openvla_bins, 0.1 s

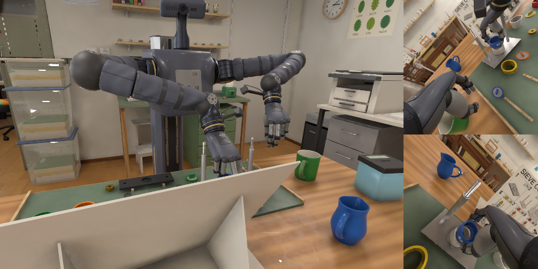R 72 127 638, -2 95 31, 45 28 -85, 50, tips 15 13 124, 24 78 125, 6 78 125, -10 43 57, -22 42 52. L 242 24 814, -3 95 30, -4 -30 95, 27, tips 15 -26 124, 23 -68 125, 7 -68 125, -10 -40 66, -21 -39 60. Base. Camera 411, 2 -95 -31

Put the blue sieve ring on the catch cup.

127 130 129 128 128 128 93 128 128 128 128 128 128 128 128 128 128 128 128 128 128 128 128 128 128 128 128 128 72 128 128 128 128 128 128 128 128 128 128 128 128 128 128 128 128 128 128
